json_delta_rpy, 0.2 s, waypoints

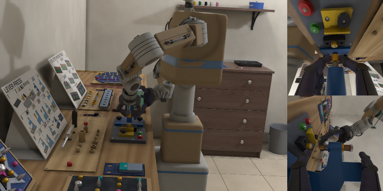R 229 86 132, 52 86 0, 0 1 100, 126, tips 0 -74 146, 0 74 147. L 260 138 86, 0 -63 -77, 100 -1 0, 14, tips 0 16 145, 0 -15 145. Base. Camera 251 1678 562, -3 -97 -24, -100 2 5

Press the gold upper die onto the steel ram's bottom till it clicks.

{"right": {"position": {"x": 0.0, "y": -0.2, "z": 0.0}, "index": {"index_x": 0.0, "index_y": -0.8, "index_z": -0.1}}, "left": {"position": {"x": 0.1, "y": 0.6, "z": 0.4}, "grip": 0.00, "thumb": {"thumb_x": 0.0, "thumb_y": -19.9, "thumb_z": -9.0}, "index": {"index_x": 0.0, "index_y": 28.9, "index_z": -14.1}}, "base": {"forward": 0.2, "left": 0.7, "turn_left": 0.0}}
